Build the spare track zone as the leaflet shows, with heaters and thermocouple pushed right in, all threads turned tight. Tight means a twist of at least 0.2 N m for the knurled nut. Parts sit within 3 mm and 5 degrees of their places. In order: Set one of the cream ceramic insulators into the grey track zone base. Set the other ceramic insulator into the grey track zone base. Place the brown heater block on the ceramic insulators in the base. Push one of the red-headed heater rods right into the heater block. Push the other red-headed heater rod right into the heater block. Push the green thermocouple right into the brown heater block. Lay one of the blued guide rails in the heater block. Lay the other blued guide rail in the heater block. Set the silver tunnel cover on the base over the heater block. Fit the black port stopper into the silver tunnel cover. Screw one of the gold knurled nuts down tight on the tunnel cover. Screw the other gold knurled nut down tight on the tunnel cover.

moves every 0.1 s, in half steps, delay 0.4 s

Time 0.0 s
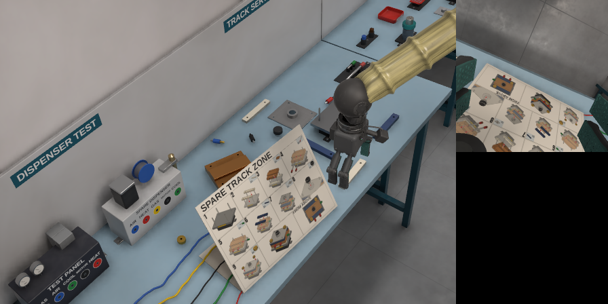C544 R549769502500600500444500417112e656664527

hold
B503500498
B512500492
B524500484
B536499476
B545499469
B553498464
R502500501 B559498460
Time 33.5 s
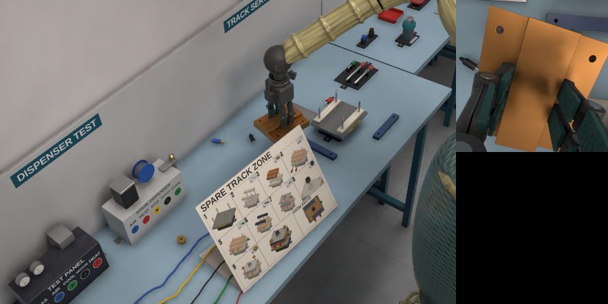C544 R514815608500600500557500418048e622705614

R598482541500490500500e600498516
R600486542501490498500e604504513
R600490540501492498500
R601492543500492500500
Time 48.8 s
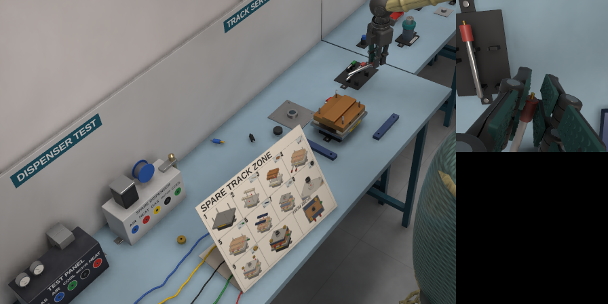C544 R604825681500600501542501409014e701723628

R490482389498544499500e502460475
R490490389498544499500e496458474
R491494387498542499500e489458475
R489500386497542501500e483456475
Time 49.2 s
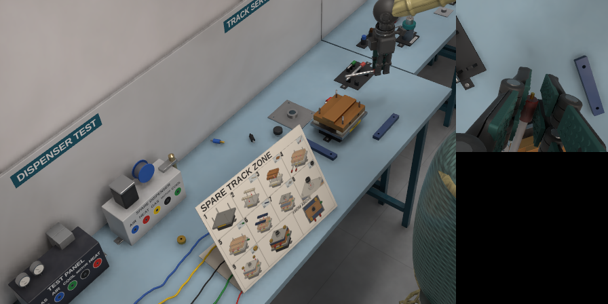C544 R602817658500600501511501401014e706712621

R489506386497544501500e476456476
R491510387498544499500e467454476
R492510389498542499500e459452475
R491518402497540501500e453458477
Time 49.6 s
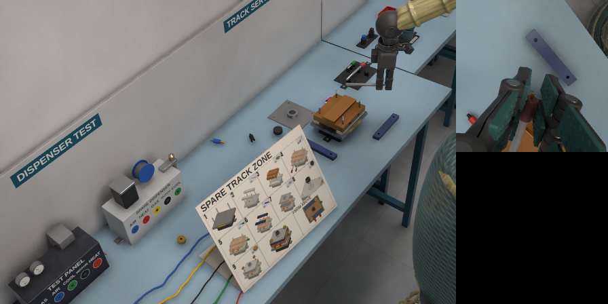C544 R600815634501600501479501402014e705703616

R492526420499538502500e451466483
R495532452499528502500
R497532481497518501500
R499520497
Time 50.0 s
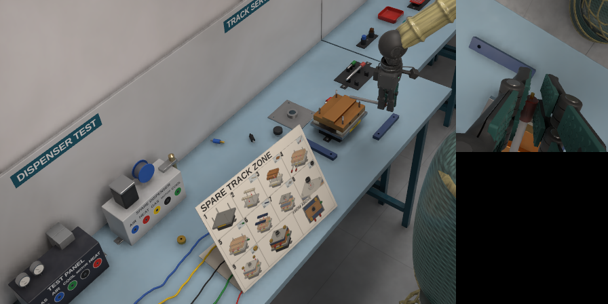C544 R598817610501600500449501414014e698692610

R499508502500502500500
R500500500
hold
R499502497
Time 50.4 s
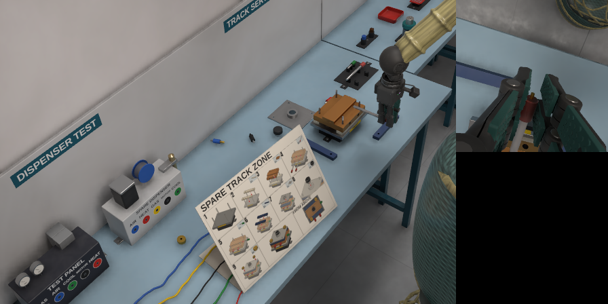C544 R597823602500600499434500425014e689687608

R498516490
R496534481
R493548471502500501500e449504510
R494552469
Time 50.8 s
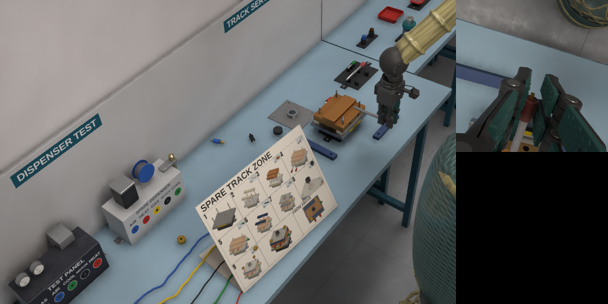C544 R597824602500600500434500425014e688687608

R493542475
R493526486
R496512494
hold
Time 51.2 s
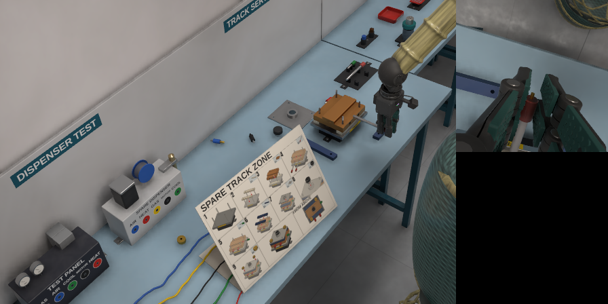C544 R596832597501600500434501425014e681688610

hold
hold
hold
hold
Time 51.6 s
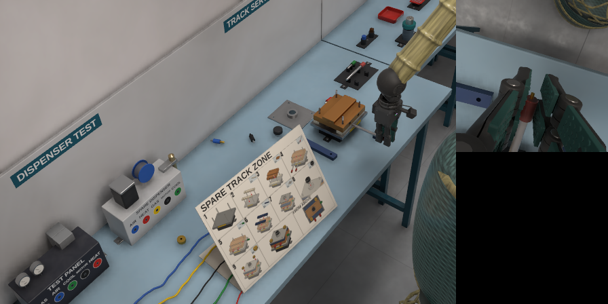C544 R595837595500600500434500425014e672688611

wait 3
R497500501
R496500505
R492500508
R490498507
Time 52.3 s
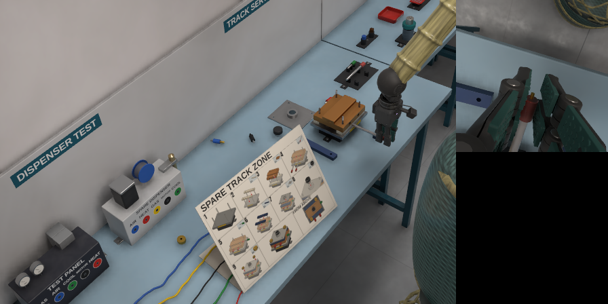C544 R595837595500600500434500425014e672688611

R490498507
R493498506
R493500506
R492500508e499506506
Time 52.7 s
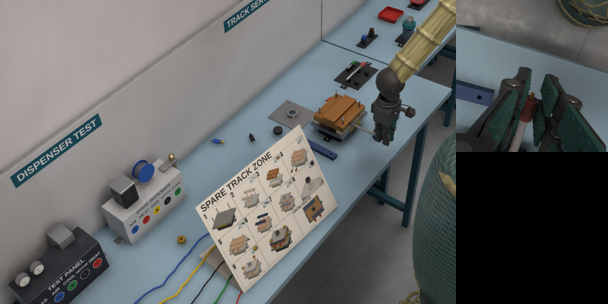C544 R594837596500600500434500425014e672689611

R493500506
hold
hold
hold
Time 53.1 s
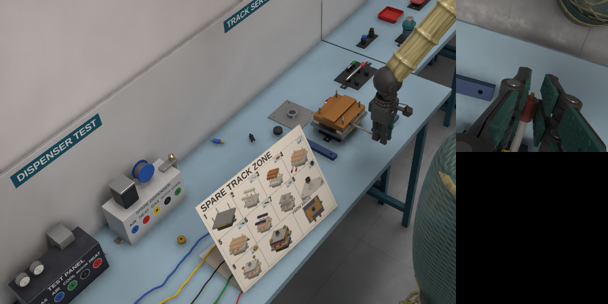C544 R593837597500600500434500425014e671689612

R484498511
R469498526
R455500537e480518515
R448500543e477522516
R447500545e476520515
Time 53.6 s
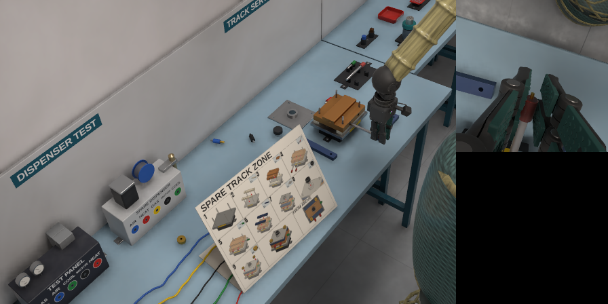C544 R592837598500600500434500425014e671690613

R452500540e475518513
R462500531e480512511
R476498520
R489498510
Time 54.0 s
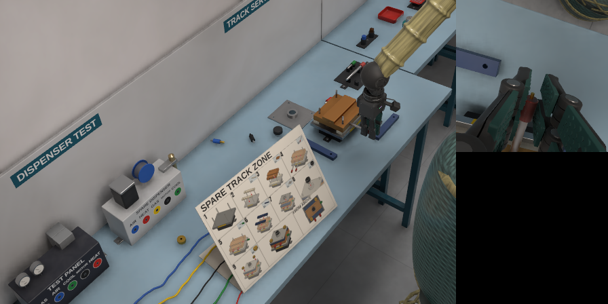C544 R584837605501600500434500425014e667693615

hold
hold
R498500499500500500512
hold
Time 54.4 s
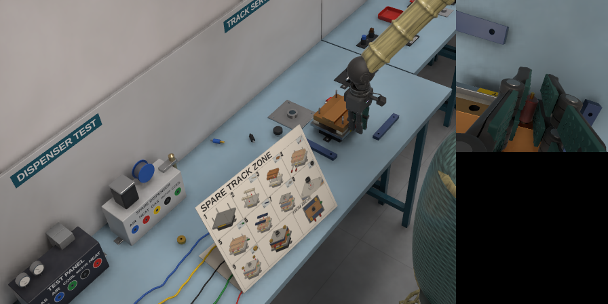C544 R576837612501600500434500425014e662696618

hold
hold
R501486498
R503466499
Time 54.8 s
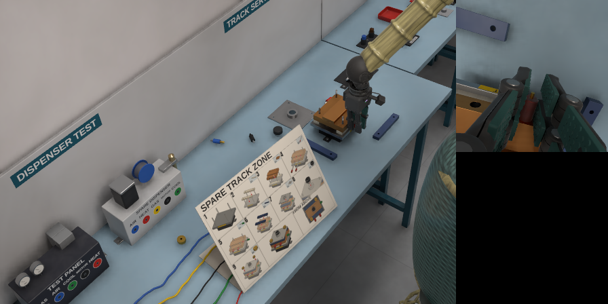C544 R575837613501600500434500425021e662696618

R505440502500498500500e543480486
R509416510500494500500e561480485
R511414533500484500524e571492492
R517430565500472500500e573512504
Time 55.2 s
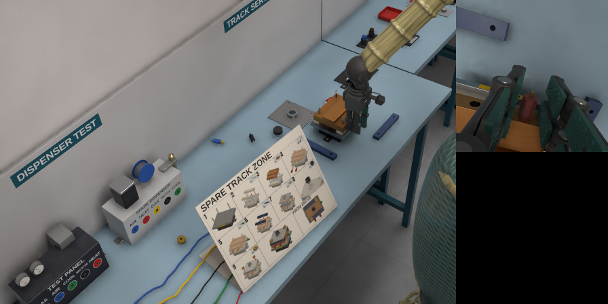C544 R575836613501600500434500425026e662696617

R521454590500464500500e567532517
R522472604500458500500e557544525
R523486606501456498500e544548528
R522492608501456498500e536548527
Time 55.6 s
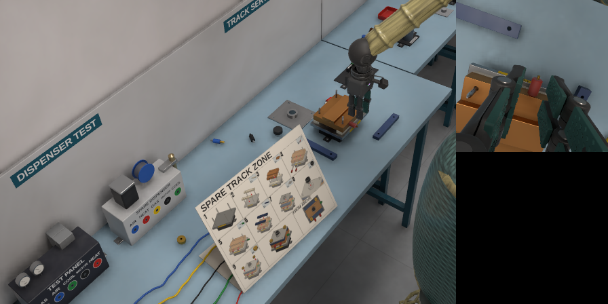C544 R577820616500600500438500421027e674692615

R524496609501454498500e528546526
R524502609501454498500e522546525
R524508609503454499500e514546524
R522516608502454501500e509546524
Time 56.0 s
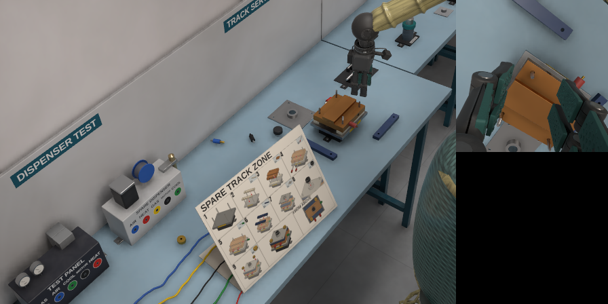C544 R582813637500600500465500407050e688701619

R521522606502454501500e502546525
R522528604503454499500e495548526
R522536604503454499500
R520542603502454501500
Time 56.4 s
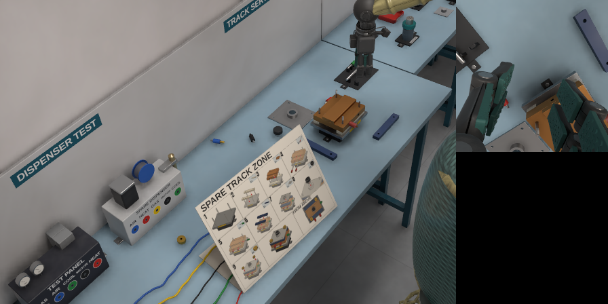C544 R587813661500600500498500400050e693711625

R519544600502456501500
R520546598503454499500e475554526
R518544593503456499500e474554524
R517542586502462501500
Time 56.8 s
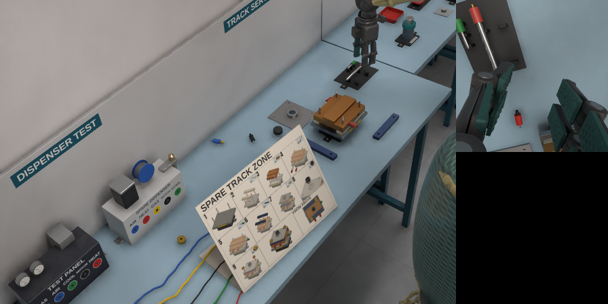C544 R593819684500600500532499405050e692722630

R512532571502468501500
R508522547502478501500
R502512525503488499500
R499504508503494499500
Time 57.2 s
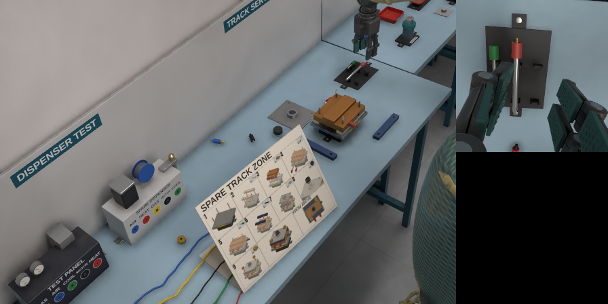C544 R598828705501600499562499421050e688733635

hold
R498498499502500501500
hold
R499508497500500500474
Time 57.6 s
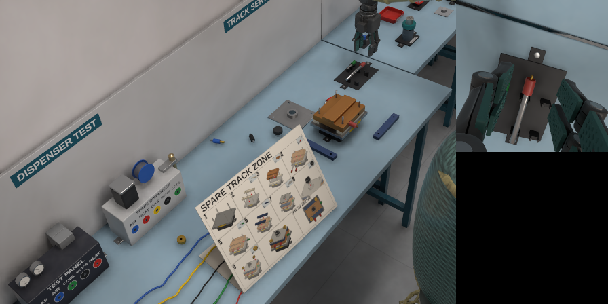C544 R600834716501600499574499433050e683739638

R498522495
R499536493
R499546493
R500546496e499524506
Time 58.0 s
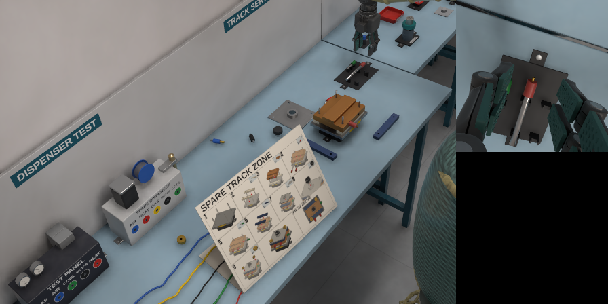C544 R600834717500600500575500434050e683739638

R499540497
R499532497
R499526497
R499516497
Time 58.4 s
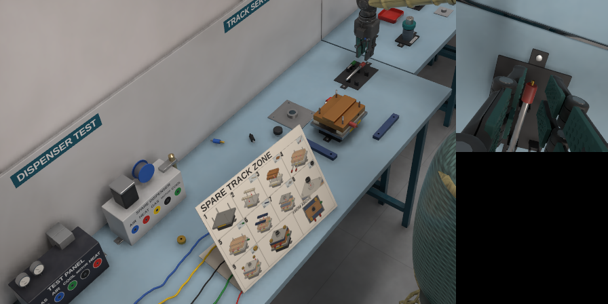C544 R600841716501600500575499434024e682742639

hold
hold
R500498500500500500476
hold
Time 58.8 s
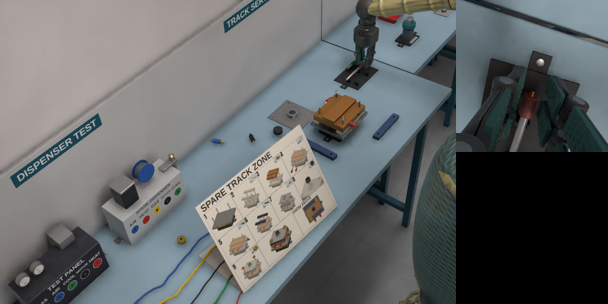C544 R600849715501600500575499434024e681745640

hold
R499498497
hold
hold
hold
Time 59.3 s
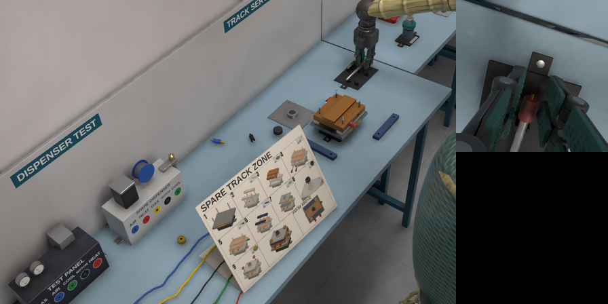C544 R600850715501600500575500434024e681746640

hold
hold
hold
R499478497
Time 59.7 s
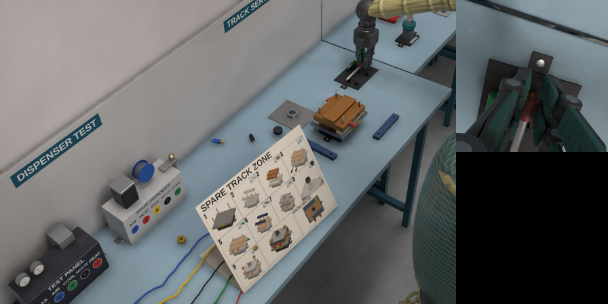C544 R600850715501600500575500434014e681746640

R500454496500502500500
R502432477500510500500
R503424453500520500500e539454482
R506430428500530500500e551452479
R507440411500538500500e553450475
R506448402498542499500e552450473
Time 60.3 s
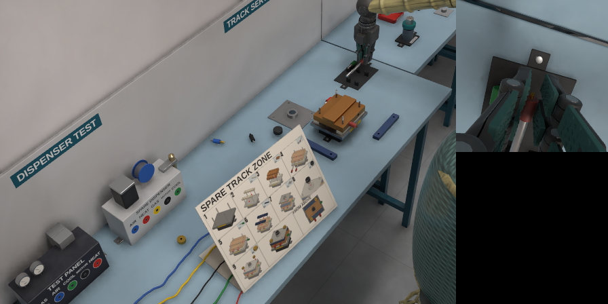C544 R600844715500600500574500433014e682743639

R507450400498542499500e547454473
R507452400498542499500e545458472
R508456398498544499500e543460471
R508460398498544499500e539462471
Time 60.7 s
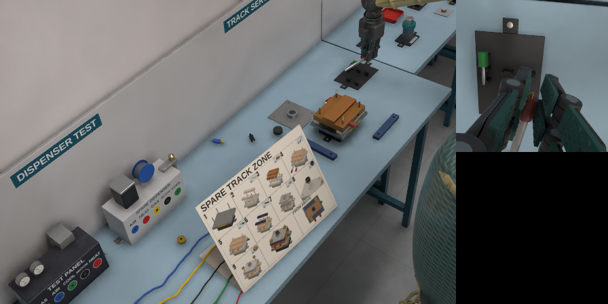C544 R601830699500600501556501417014e692733634

R507466396498544499500e534464472
R507474391498544499500e532468473
R507480391498544499500e529470474
R507486391498544499500e525470474
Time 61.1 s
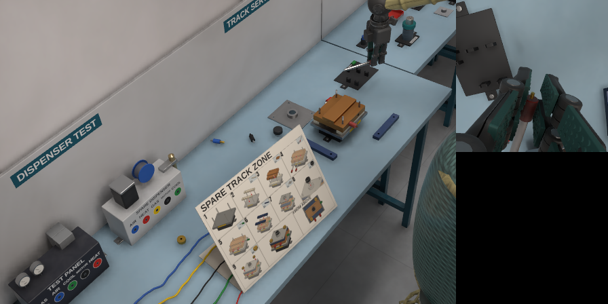C544 R603820677501600501527501404014e703723628

R507494391497544501500e519472476
R507500390497544501500e514472478
R507504390498544499500e509472480
R507508390500542500500e503470479
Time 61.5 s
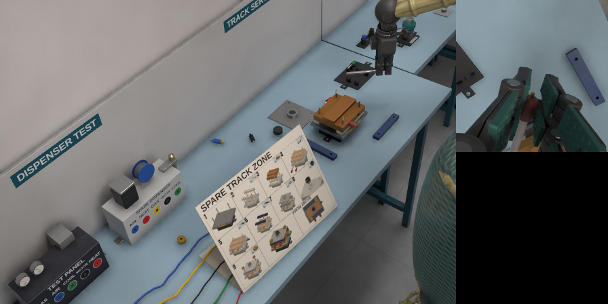C544 R604815655501600501495501400014e710716622

R507512391500542500500e497470481
R506518407498540499500
R505526425497538501500
R502532455497528501500
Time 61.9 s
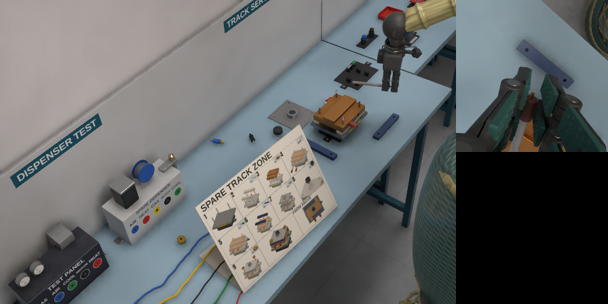C544 R606815631501600501463501407014e714709617

R501532483498518499500
R499520497
R500506500500502500500
R500498500
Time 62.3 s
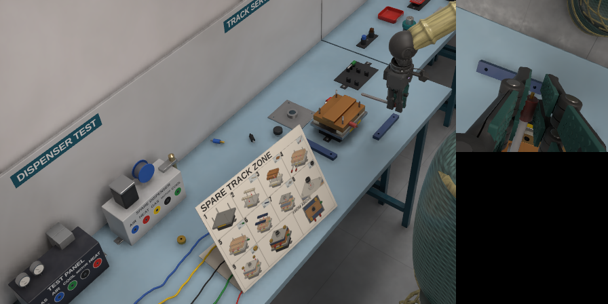C544 R607820613501600500438501421014e711703613

hold
R496502498
R496516489e492506508
R494532478e481508513
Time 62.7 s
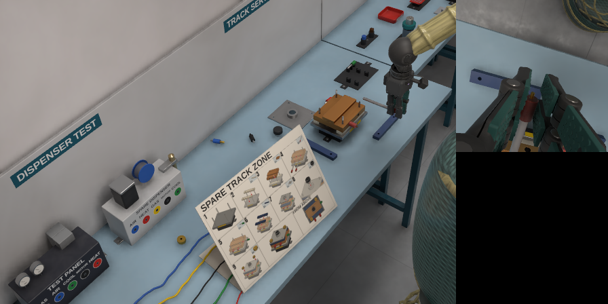C544 R607823612501600500434501425014e708702614

R493548471501500503500e467506516
R492554468e459506519
R492542474e462506516
R491526485e473506512
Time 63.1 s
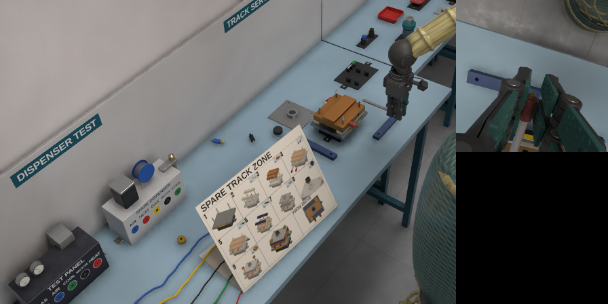C544 R606826611501600500434501425014e707703615

R494512493
hold
hold
hold
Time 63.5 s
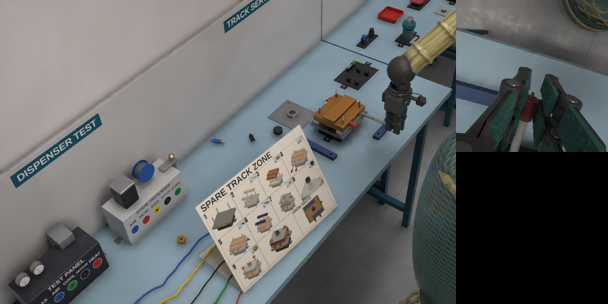C544 R605836605501600500434501425014e699704619

R497498501
R494498504
R493500506
R492500508
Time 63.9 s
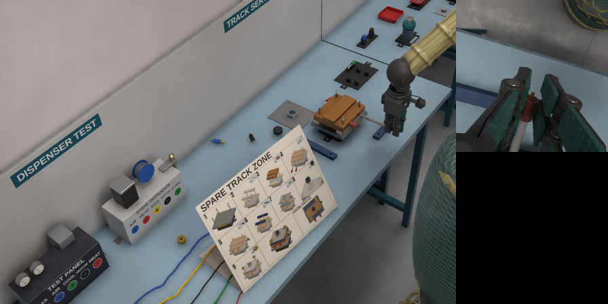C544 R604837605500600500434500425014e697704619

R490500507
R491498505
R493498506
R492498508
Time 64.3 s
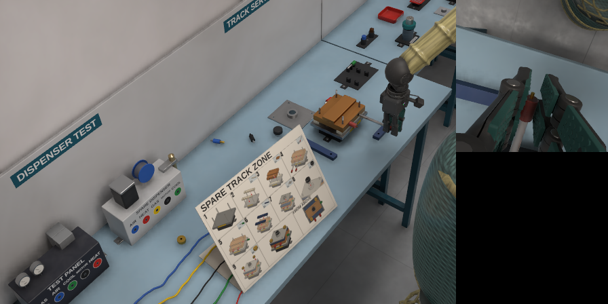C544 R603837605500600500434500425014e696704620

R493498506
hold
R498498499
hold
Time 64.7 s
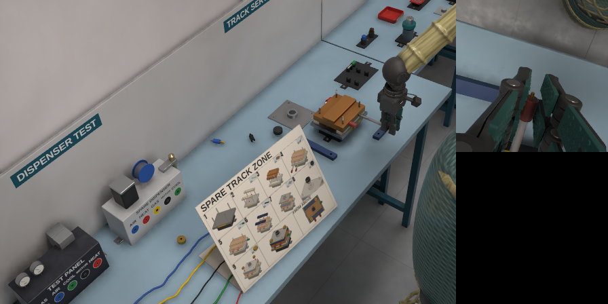C544 R602837607501600500434500425014e695704620

hold
R484498511
R469498526e479506508
R454498539e468510512
R448500543e462508512
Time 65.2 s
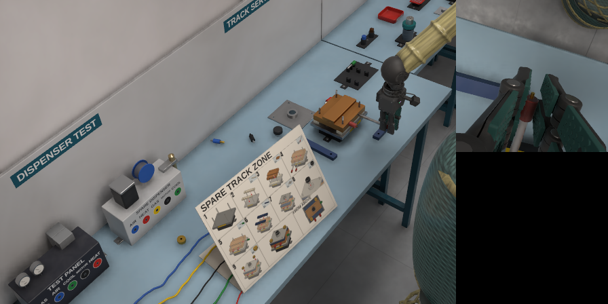C544 R601837608501600500434500425014e694704620

R448500543e458508512
R452498540e463508510
R462498531e473506508
R473498521e482506505
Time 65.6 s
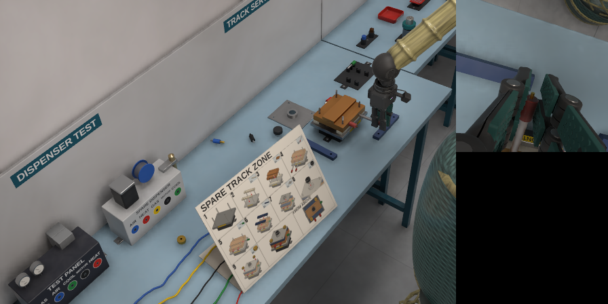C544 R594837614501600500434500425014e690705622

R487498510
hold
hold
R498498499500500500512
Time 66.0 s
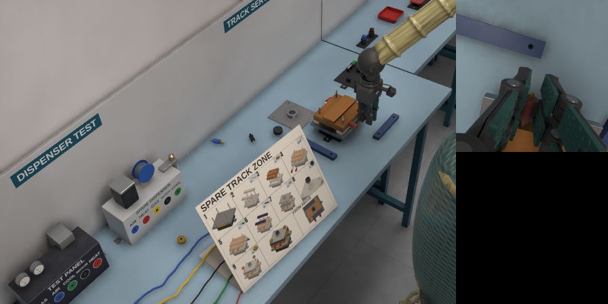C544 R585837622501600500434500425014e681707624

hold
hold
hold
R501496498
R503480497
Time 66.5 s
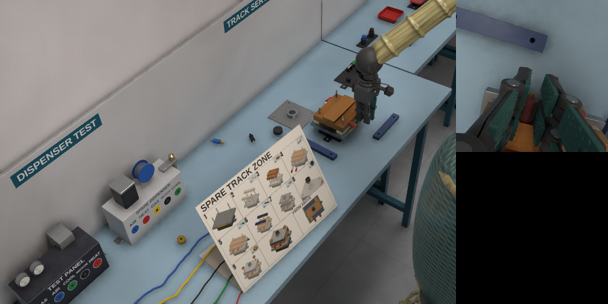C544 R584837623501600500434500425016e680708625

R508460501500498500524
R526452516500488500500
R544456535500478500500e578510493
R561478555500468500500e590532500
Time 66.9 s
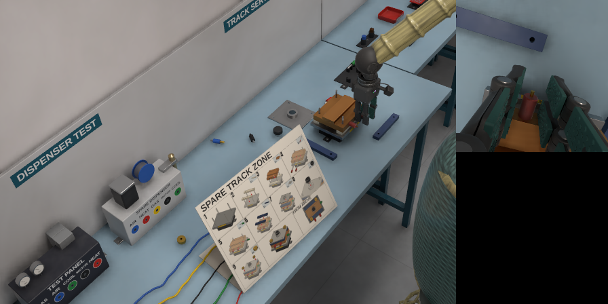C544 R584836623500600500434500425026e680707625

R570500570500462500500e589542502
R568512578501458498500e579548504
R561512580501456498500e568548504
R549510587501454498500e548544506
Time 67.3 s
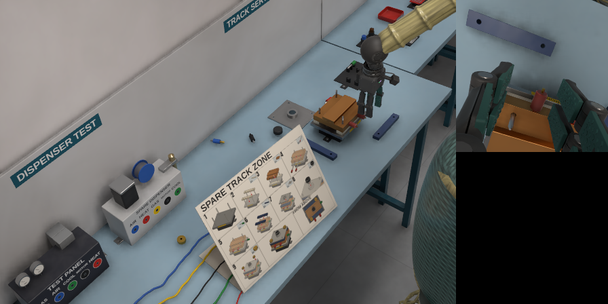C544 R589827626500600500441500420050e691706622

R535510594501454498500e529538508
R515510599501454498500e501530513
R497508601501454498500e478524519
R480506600503456499500e461520524
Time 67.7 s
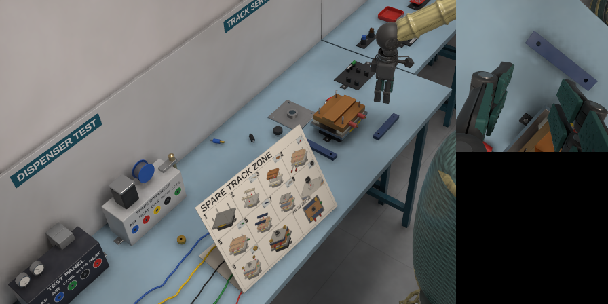C544 R603829642500600500468500405050e709717623

R471506599502458501500e451520526
R467506599502458501500e442520527
R467506599502458501500e438524527
R465506598502458501500e436526526
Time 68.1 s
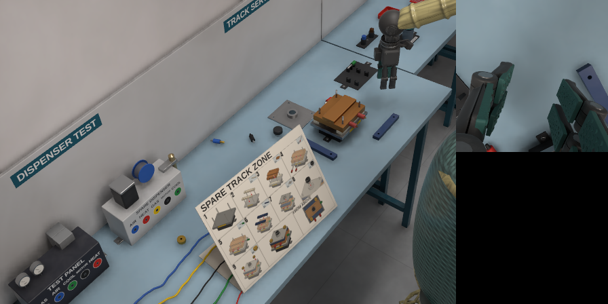C544 R608831664500600499502499400050e711724626

R465504598502458501500e434528525
R463504598502458501500e432534525
R466506597503460499500e430538524
R468506587503462499500
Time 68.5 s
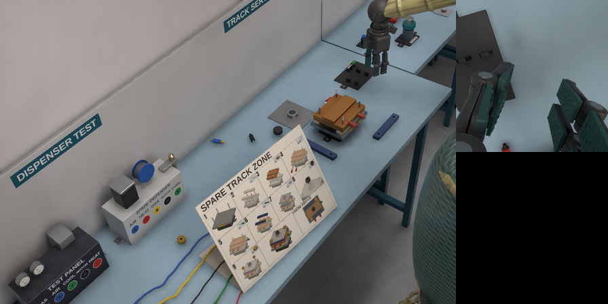C544 R603832685500600499533499406050e699729631

R471504575502468501500
R478502554504476502500
R485502535504484502500
R491500516
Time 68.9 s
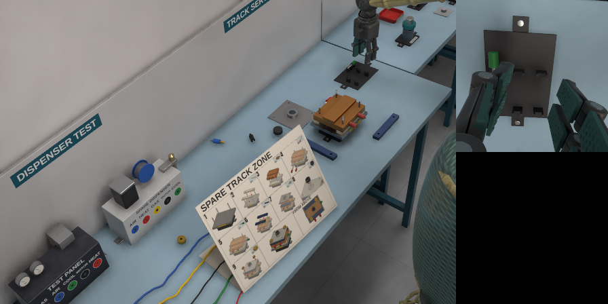C544 R597833704500600499558499418050e685736637

R494500504
hold
hold
hold
